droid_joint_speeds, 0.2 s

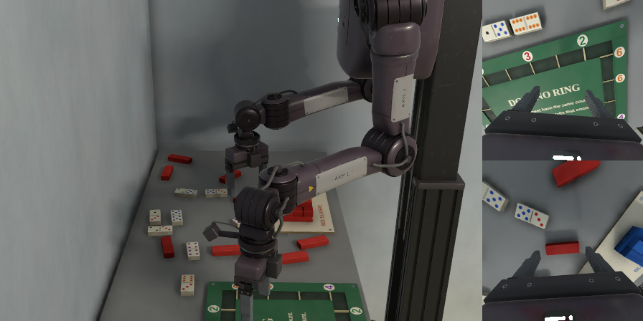R joints -15 4 -22 100 14 -84 65, 347 -118 43, 0 1 -100, -83 -55 0, 90. L joints -7 -5 34 99 27 -91 99, 322 439 75, 0 0 -100, -34 -94 0, 90. Torso joints 859. Base. Camera 330 1409 813, 2 -91 -41, -100 -2 0

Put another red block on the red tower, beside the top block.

[0.04, 0.02, -0.05, -0.14, 0.00, 0.08, 0.01, 0.18, 0.00, 0.00, 0.00, 0.00, 0.00, 0.00, 0.00, 0.18, 0.000, 0.000, 0.000, 0.00]
